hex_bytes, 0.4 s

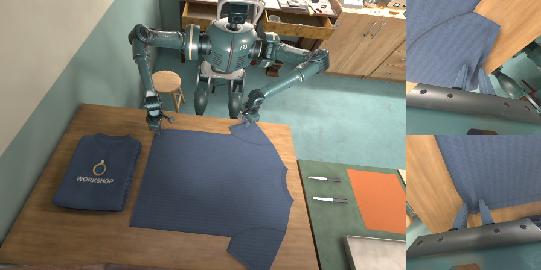R -177 848 559, 0 100 -1, -8 -1 -100, 26. L 296 848 627, 0 100 0, -46 0 89, 25. Base. Camera 1663, 6 84 54, 100 -7 0

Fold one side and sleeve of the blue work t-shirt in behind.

7FD8038007F48117FBE9380280680080080B801D81800800800
